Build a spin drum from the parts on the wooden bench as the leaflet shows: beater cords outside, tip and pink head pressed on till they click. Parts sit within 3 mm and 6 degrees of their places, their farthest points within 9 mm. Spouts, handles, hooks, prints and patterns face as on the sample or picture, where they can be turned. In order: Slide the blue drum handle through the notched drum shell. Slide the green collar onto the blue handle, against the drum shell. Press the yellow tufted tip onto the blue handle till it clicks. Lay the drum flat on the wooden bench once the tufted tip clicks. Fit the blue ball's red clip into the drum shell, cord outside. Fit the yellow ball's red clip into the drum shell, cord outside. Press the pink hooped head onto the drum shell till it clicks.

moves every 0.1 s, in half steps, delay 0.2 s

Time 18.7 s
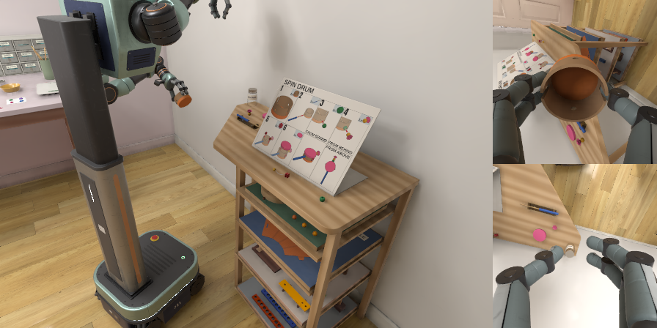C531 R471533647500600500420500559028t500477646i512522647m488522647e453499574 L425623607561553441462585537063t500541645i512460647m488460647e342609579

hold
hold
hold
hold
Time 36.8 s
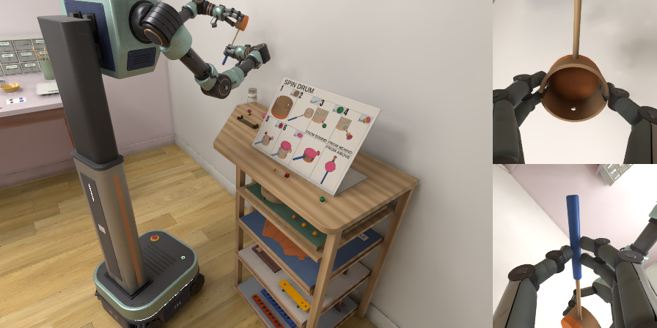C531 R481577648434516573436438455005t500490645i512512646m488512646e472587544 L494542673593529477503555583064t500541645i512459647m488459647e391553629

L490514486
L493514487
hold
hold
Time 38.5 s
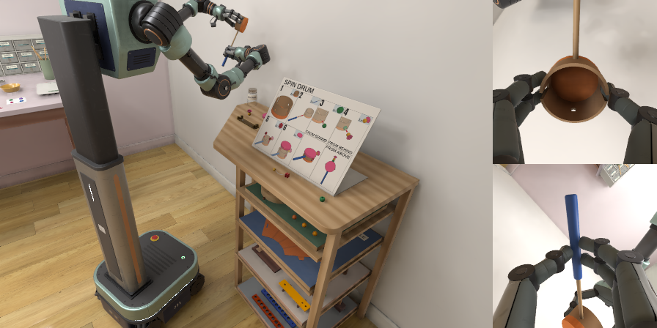C531 R481578648433516573436438455005t500490645i512512646m488513646e472587543 L494544671589536473504552585064t500541645i512460647m488459646e392550630

L488524484498500500500
L487526483
L487526483496500499500
L487526481
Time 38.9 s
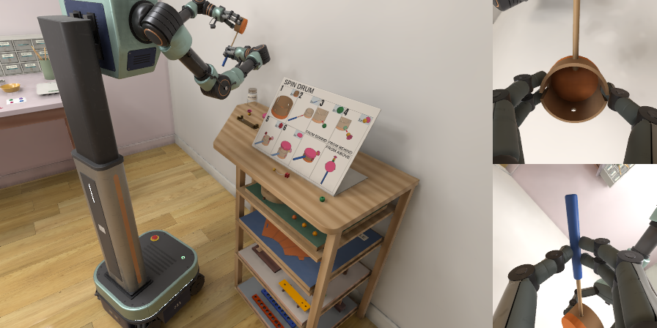C531 R481579648433516573436438455005t500490645i512512646m488513646e472587543 L493546670590536474504552585064t500541645i512460647m488459646e392554628

L487526483498500500500
L490520486
hold
hold
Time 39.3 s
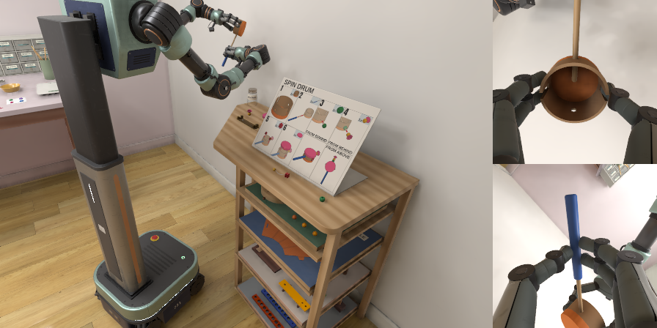C531 R481579648433516573436438455005t500490645i512512646m488513646e472587543 L491549669591534475504553585064t500541645i512460647m488459646e391560627

hold
L493518487
L490524484
L487526483
L487526483
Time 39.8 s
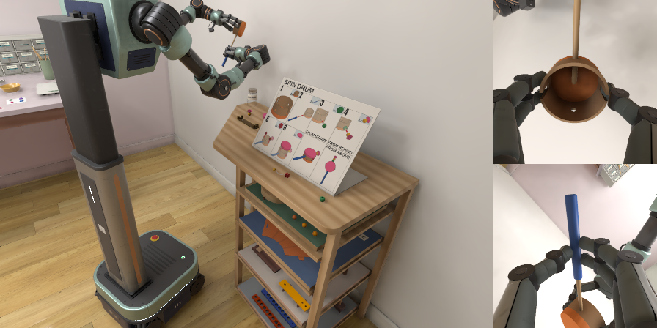C531 R481579648433516573436438455005t500490645i512512646m488513646e472587543 L491550668591534475504553585064t500541645i512460647m488459646e390562626

L487528483
L487528483
L487526483
L487524483
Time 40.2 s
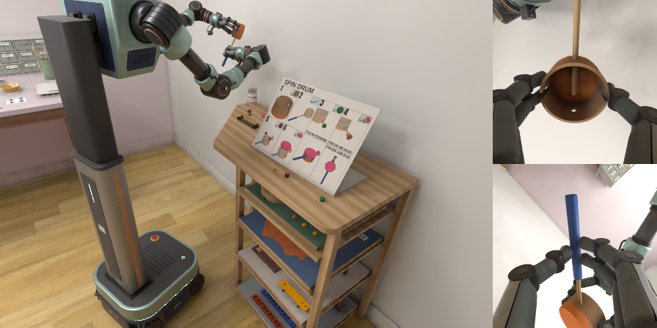C531 R481579648433516573436438455005t500490645i512512646m488513646e472587543 L489553666591534475504553585064t500541645i512460647m488459646e389566624

L490520486
hold
hold
hold
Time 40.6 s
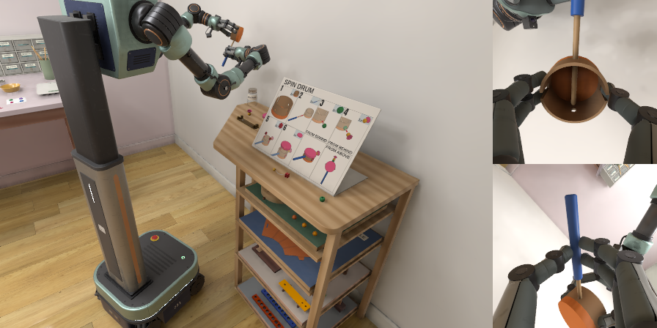C531 R481578648433516573436438455005t500490645i512512646m488513646e472587543 L488555664591534475504553585064t500541645i512460647m488459646e389568623

L493514489
L493518487
L490520486499502504500
L490522486
L490522486
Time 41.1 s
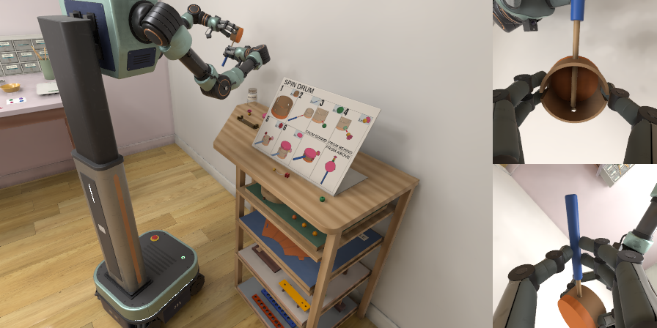C531 R481578648433516573436438455005t500490645i512512646m488513646e472587543 L488556664591534475504553585064t500541645i512460647m488459646e388570622

L488520486
hold
L494514491499502502500
hold
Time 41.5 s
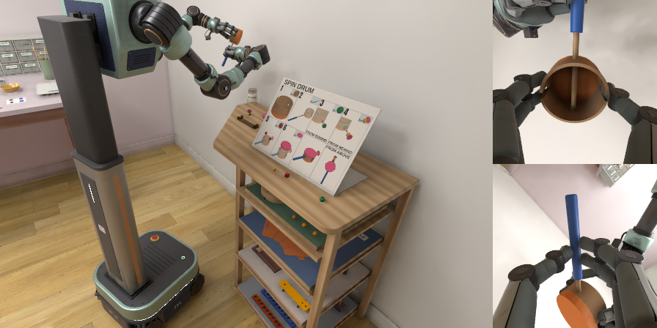C531 R481578648433516573436438455005t500490645i512512646m488513646e472587543 L487558662590534475504553585064t500541645i512460647m488459646e388572621

hold
L491518488
L487526483
L485530479
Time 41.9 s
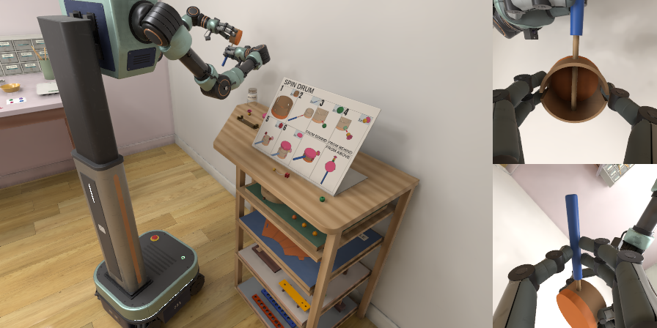C531 R481578648433516573436438455005t500490645i512512646m488513646e472587543 L487558662590534474504552585064t500541645i512460647m488459646e387572621

L485530481
L485528483
L488524484
L491520488
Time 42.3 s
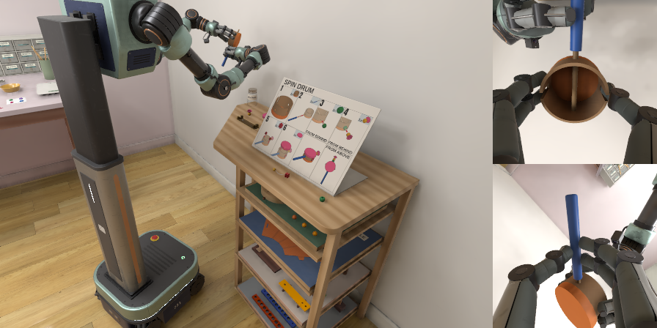C531 R481578648433516573436438455005t500490645i512512646m488512646e472587543 L485562660590534475504552585064t500541645i512460647m488459646e386576618

Rt500528484m500473485
Rt500530481i500476488m500475488
hold
R501484504t500528483i500477489m500477489 L494512491
R500490502t500526485i500479490m500479490 L494506493499500502500t500474494i500520497m500520497
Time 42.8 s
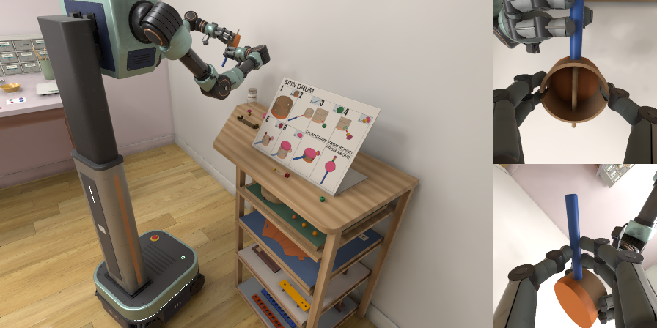C531 R481579648433517573436437456005t500490645i512512646m488513647e472587543 L484563659591534475504552585064t500541645i512460647m488459646e386577618

R498494499500500500500t500519490i500485493m500484493 L497500497500500500500t500475495i500519497m500519498
R498496499t500507497i500495498m500494498 L497500497t500476495i500518497
Rt500499500i500501500m500501500 Lt500477495m500518497
Rt500498500i500502500m500502500
Rt500497500i500503500m500503500 Lm500518498
